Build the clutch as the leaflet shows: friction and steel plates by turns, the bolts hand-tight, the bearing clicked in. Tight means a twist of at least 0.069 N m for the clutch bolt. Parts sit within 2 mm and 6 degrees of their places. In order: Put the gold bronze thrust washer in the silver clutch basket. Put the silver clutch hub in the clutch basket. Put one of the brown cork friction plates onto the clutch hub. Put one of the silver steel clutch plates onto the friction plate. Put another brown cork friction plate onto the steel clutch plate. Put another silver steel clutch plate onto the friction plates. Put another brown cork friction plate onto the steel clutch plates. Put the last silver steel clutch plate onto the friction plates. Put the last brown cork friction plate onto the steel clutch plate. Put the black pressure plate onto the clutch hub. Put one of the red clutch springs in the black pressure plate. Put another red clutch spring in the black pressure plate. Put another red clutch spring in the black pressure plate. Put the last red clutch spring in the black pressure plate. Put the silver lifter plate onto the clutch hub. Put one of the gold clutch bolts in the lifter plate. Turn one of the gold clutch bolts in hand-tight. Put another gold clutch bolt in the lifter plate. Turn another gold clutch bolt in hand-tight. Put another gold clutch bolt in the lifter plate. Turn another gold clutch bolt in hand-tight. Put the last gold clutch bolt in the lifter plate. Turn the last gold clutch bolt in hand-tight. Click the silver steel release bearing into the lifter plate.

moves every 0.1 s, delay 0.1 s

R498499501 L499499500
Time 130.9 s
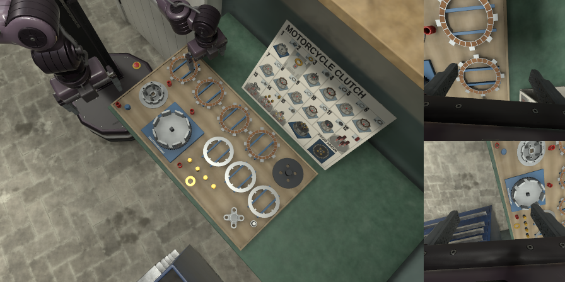C575 R429683327500600500585500553110e357603325 L498737384500600500585500553110e435692446

B500499502
L498499501 B501496506
B502492511
B502488517
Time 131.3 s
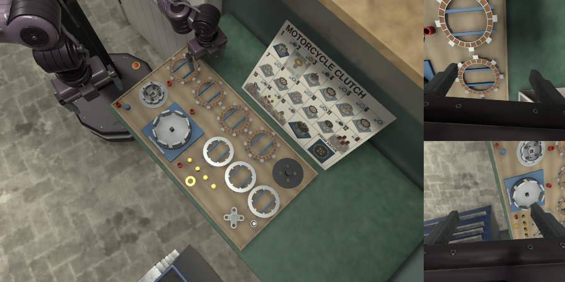C575 R430683327500600500584500554110e357603325 L498737385500600500584500554110e434692446

B503484523
B504480528
B505476533
L499499500 B505473539
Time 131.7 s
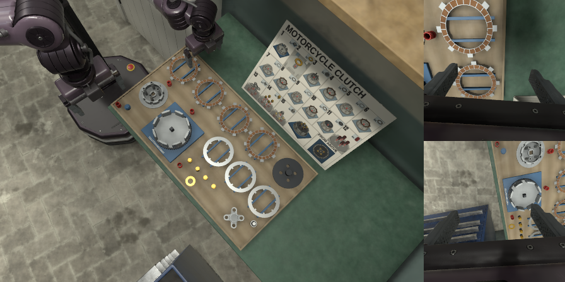C575 R432683327500600500580500560110e360603320 L496737390500600500580500560110e429692446

B506470544
B507466548
B509463553
R498500499 B509460557
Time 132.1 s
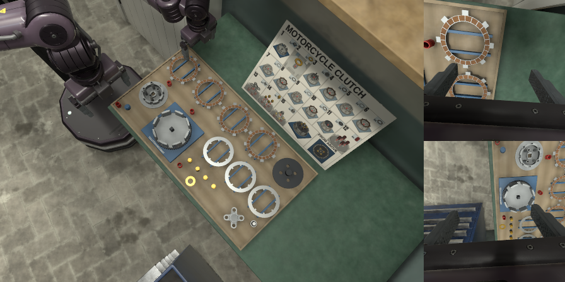C575 R438683328500600500569500572110e368603308 L490737400500600500569500573110e414692444

B510457561
B511455565
B512452569
B512450572
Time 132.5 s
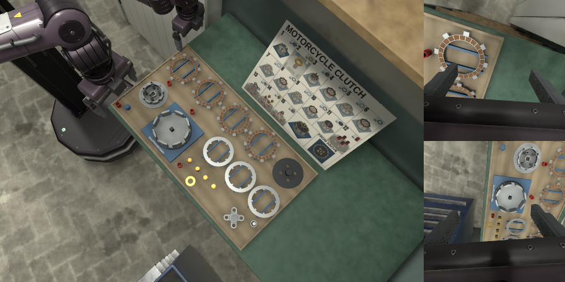C575 R443683329500600500556500583110e376603299 L482737409500600500555500583110e402692440

B512448575
B513447577
B513445578
B514444581
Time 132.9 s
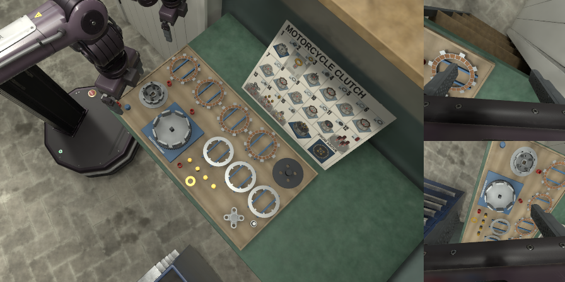C575 R451683333500600500532500595110e396603286 L467737421500600500532500595110e380692428

B515443583
B515442584
B514442583
B515442584
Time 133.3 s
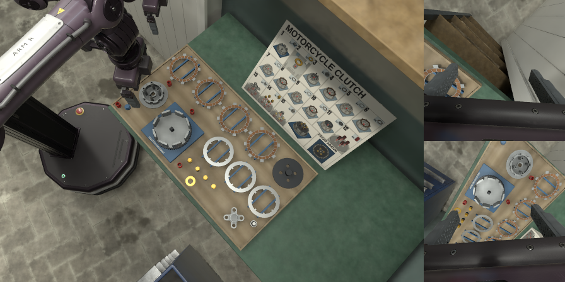C575 R457683339500600500507500600110e416603279 L451737428500600500506500600110e364692413

B515442584
B515442584
B514443582
B514444581
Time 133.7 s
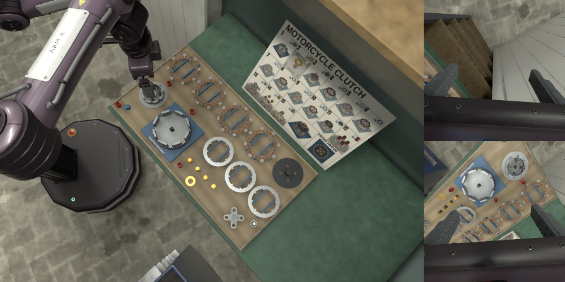C575 R461683345500600500484500599110e432603278 L435737430500600500484500599110e355692399

B514445580
B513446578
B512448575
B512450572
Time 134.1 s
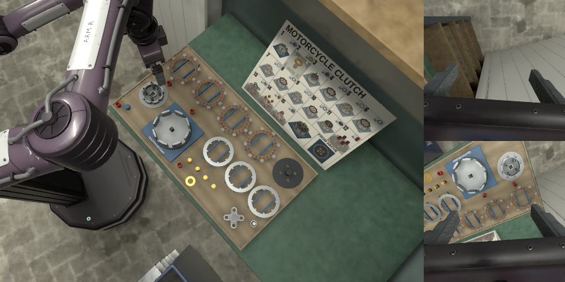C575 R464683353500600500458500591110e457603282 L416737429500600500457500591110e347692374

B512452569
B511454566
B510457562
B509460558
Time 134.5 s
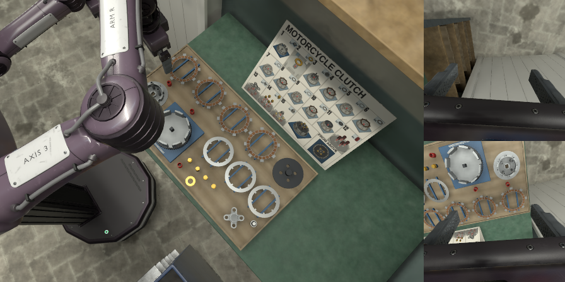C575 R465683360500600500442500581110e469603287 L404737425500600500442500581110e346692360

B508463554
B508465550
B507469545
B506472540
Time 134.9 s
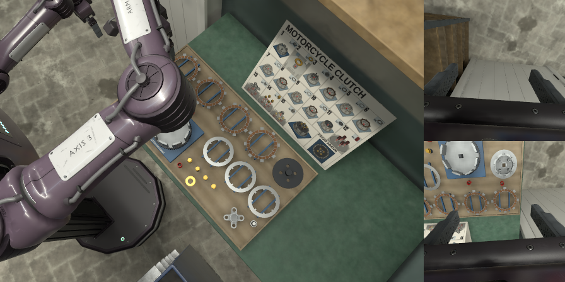C575 R465683366500600500428500570110e483603296 L392737419500600500428500569110e348692343

B505476534
B504479529
B503483524
B502487519
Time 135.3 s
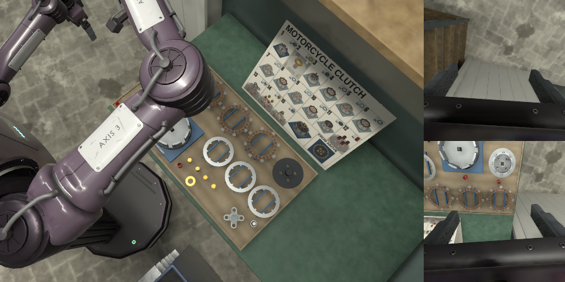C575 R464683368500600500423500563110e488603300 L388737415500600500422500563110e349692337

B502491513
B501495507
hold
hold
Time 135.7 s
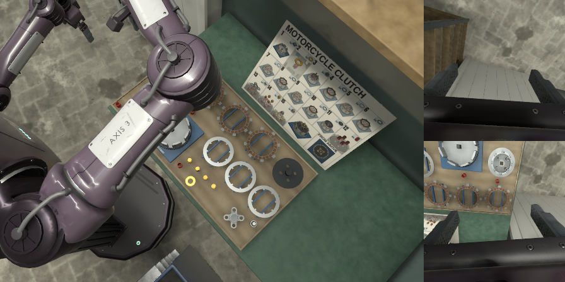C575 R464683370500600500420500561110e490603302 L386737413500600500420500560110e350692333

hold
hold
hold
L502491504500504500500
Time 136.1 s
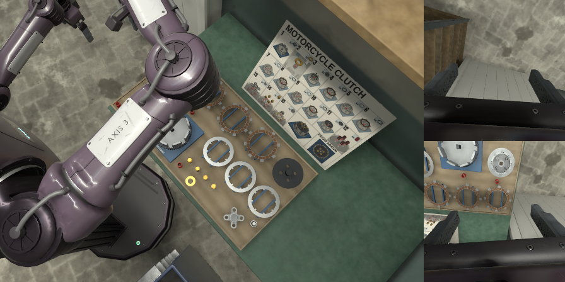C575 R463683370500600500421500561110e490603302 L386737414500600500420500560110e350692333

L505482511500509500500
L507471518500514500500
L509464523500518500500
L509461526500520500500
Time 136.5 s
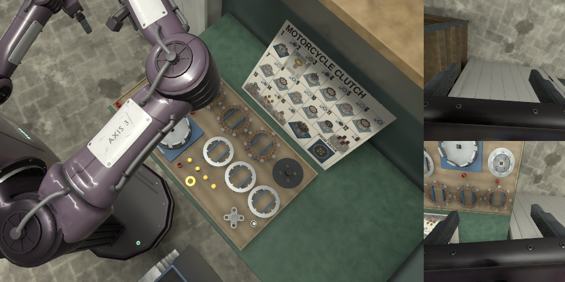C575 R464683370500600500421500561110e490603302 L388728420500600500431500573110e352690339

L509461526500520500500
L508465522501517500500
L507472517501514500500
L505481511500509500500
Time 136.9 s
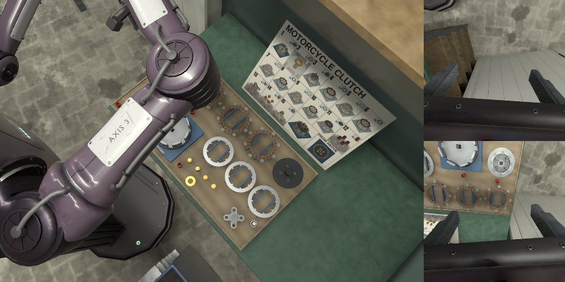C575 R464683370500600500421500561110e490603302 L392711432500600500457500590110e358684353

L502487506500505500500
L501494501
L500497499501501500500
hold
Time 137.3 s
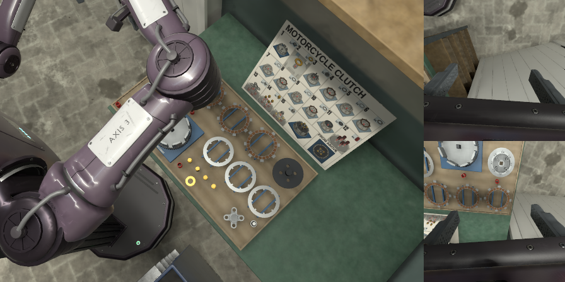C575 R464683370500600500421500561110e490603302 L393708434500600500461500592110e359682355

hold
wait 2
L501499498
L501499497
hold
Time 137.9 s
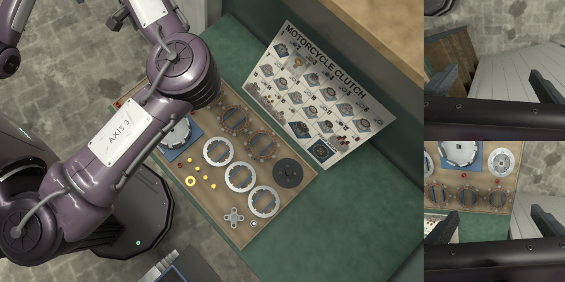C575 R464683370500600500421500561110e490603302 L393708434500600500461500592110e359683355

hold
hold
R500501498 L500500498
R500506498e498508502 L500506499e502505503
R500514498e498516502 L500514499e502513504
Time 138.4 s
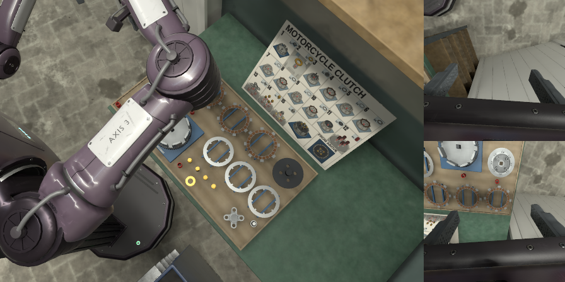C575 R464684370500600500421500561110e490603302 L393709434500600500461500592110e359683355

R500521498e498522502 L500520498e502519503
R501525499e499524502 L500524498e502520501
R501524498e499523502 L500523498e502519501
R500520498e499521502 L500519498e503518502
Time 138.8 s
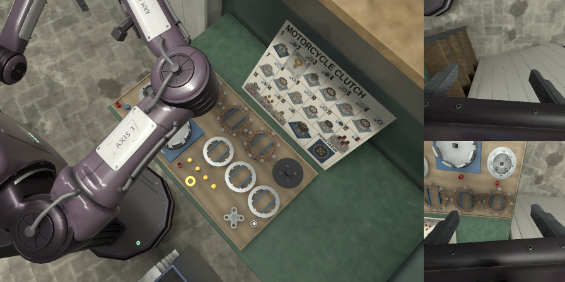C575 R464695370500600499421500561110e490614302 L393720434500600500461500592110e359693355

R500517498e498520502 L500517498e503518503
R500518498e498521502 L500519498e502518503
R500518498e498520502 L500518499e502518503
R500519498e498520502 L500518499e502518503
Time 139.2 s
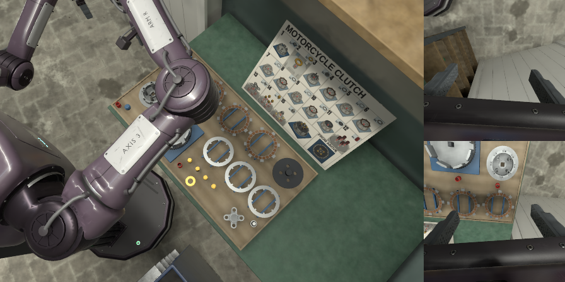C575 R464702370500600500421500561110e490621302 L393728434500600500461500592110e359700355

R500519498e498521502 L500518498e502518503
R500517498e498520501 L500516498e502518503
R500511498e498515501 L500510498e502515504
Le502506504
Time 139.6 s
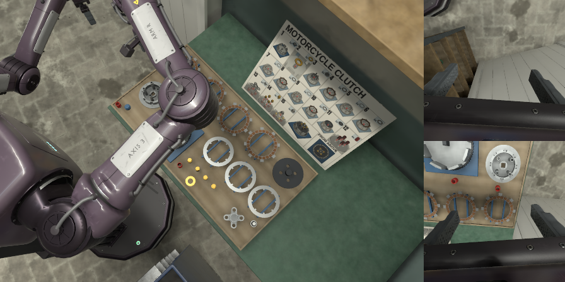C575 R464711370500600500421500561110e490629302 L393736434500600500461500592110e359708355

L500499499
hold
hold
hold
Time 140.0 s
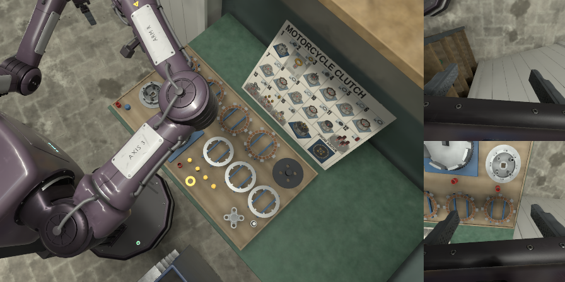C575 R463711370500600500421500561110e490631302 L393736434500600500461500592110e359710355

R503504489500500500460e505498494
R506509477500499500460e512494486
R509514465501499500460e518490477
R511518456501499500500e520489472
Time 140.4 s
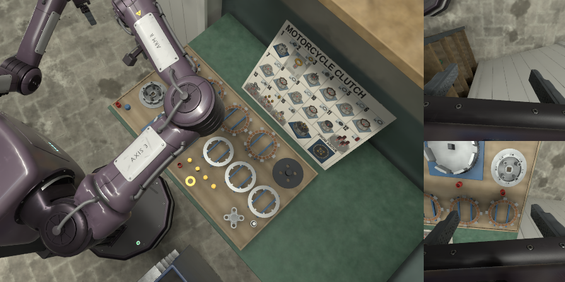C575 R465714364500600500420500560105e493629299 L393736434500600500461500592110e359710355

R512520451500499501460e521494469
R512521451500499501462
R512522451500499500500
R512522452499499500500
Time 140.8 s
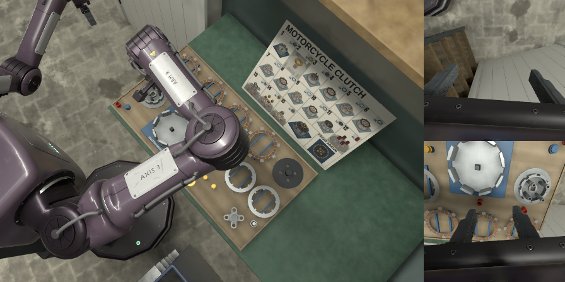C575 R471724340500600500419500559045e506628280 L393736434500600500461500592110e359710355

R513522452499498500500
R512522452
R511523452500499500500
R512523452500499500500
